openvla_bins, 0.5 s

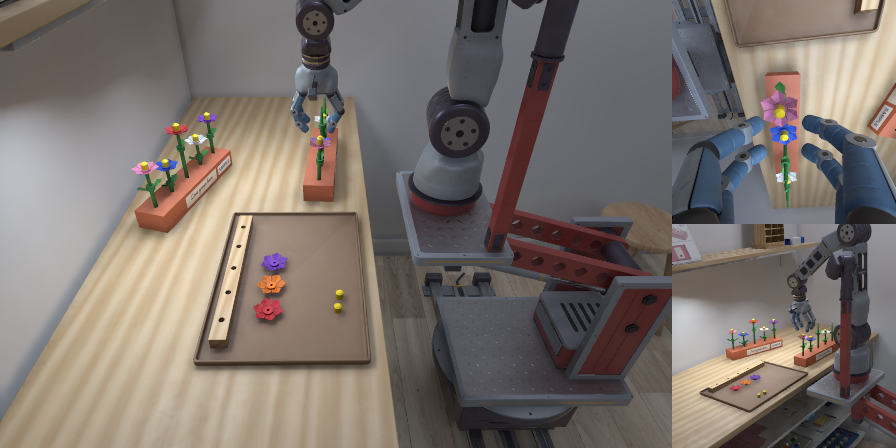R -42 -241 1078, 0 68 74, -100 -4 4, 42, tips 18 -30 147, 18 28 147, -18 28 147, -18 -29 146. Base. Camera 658, 1 -80 -60

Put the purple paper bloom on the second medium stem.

114 160 93 121 116 119 93 128 128 128 128 128 128 128 128 128 128 128 128 128 128 128
